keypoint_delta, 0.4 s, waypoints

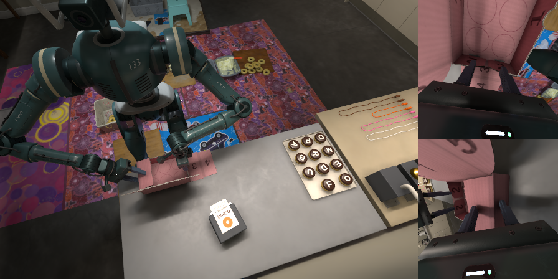R -334 873 290, 67 74 -1, -69 62 -37, 49. L -136 875 355, 1 100 0, -26 0 97, 54. Base. Camera 946, -2 88 48, 100 2 0

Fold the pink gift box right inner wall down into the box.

R541496528448549428438500430 L503513498497499506500501497 B500500500
